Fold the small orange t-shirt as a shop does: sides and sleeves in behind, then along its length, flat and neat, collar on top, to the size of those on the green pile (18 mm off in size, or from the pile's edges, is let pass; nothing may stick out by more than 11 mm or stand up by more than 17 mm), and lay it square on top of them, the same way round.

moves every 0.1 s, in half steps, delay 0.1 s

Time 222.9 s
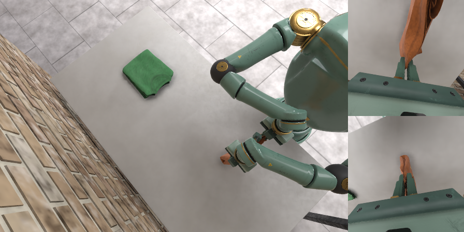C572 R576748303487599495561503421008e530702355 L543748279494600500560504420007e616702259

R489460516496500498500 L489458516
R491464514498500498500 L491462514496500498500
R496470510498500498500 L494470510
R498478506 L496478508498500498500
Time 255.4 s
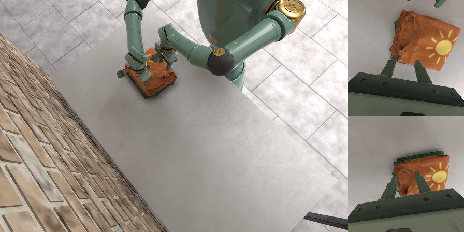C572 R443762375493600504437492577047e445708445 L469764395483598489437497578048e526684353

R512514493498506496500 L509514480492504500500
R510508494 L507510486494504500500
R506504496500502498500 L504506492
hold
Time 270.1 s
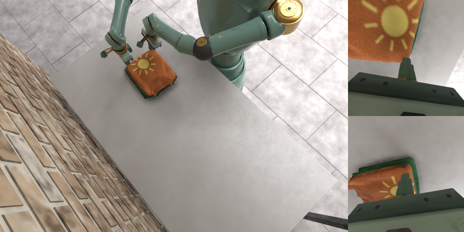C572 R420776408500600500440500580000e434716479 L448776429481598506442484580000e514707382

R516490511 L479488483496500506500
R512494507 L483492485
R508496504
hold
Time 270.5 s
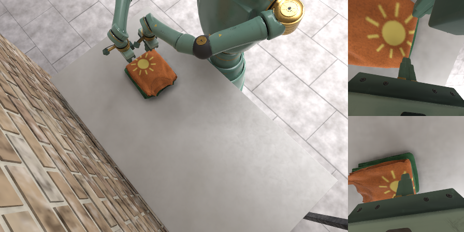C572 R423774410500600500440500580000e433715481 L444774425478598504442484580000e514705383

hold
hold
R504498504502500498500 L500498502506500504500
R508500506504500496500 L500500504512500507500
R510508508506500496500 L500508506516502509500
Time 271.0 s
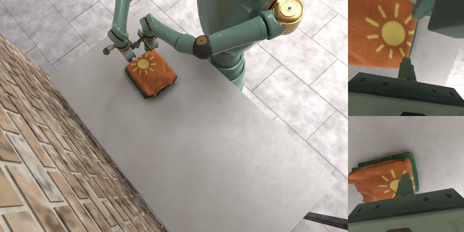C572 R423774411501600500440500580000e433715482 L444774426477597505442482579000e514706382

R508520508506500496500 L502520506516502509500
R506530506 L502530504
R502534502500500498500 L500534502
R500536502 L500536502
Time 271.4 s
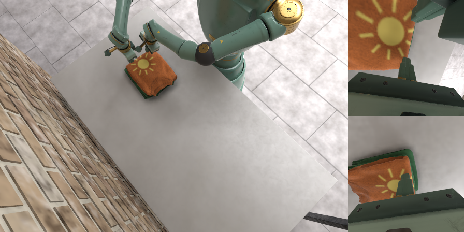C572 R425778412503600504440499580000e434716481 L444778427472595514444472578000e517710378

R500534500 L502534500
R502532500 L502528500
R502526500 L502522500
R500516502 L500512500
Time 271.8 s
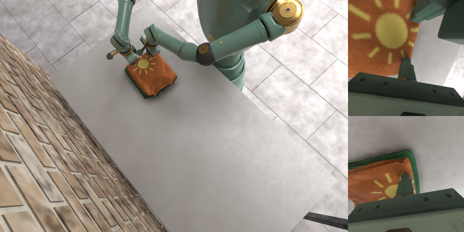C572 R425785412504600504440499580000e436720480 L444785427473595514444472578000e517714380

hold
hold
R500504502 L500506498
R500490502 L502494500
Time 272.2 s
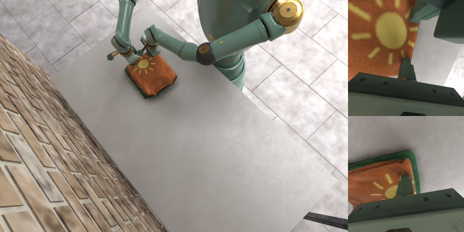C572 R425786412504600503440500580000e436721480 L444785427472595514444472578000e517715380

R500474502 L502480500
R500460502 L500466500e494474490
R502454496 L498456498
R503460474 L488462492502500502500
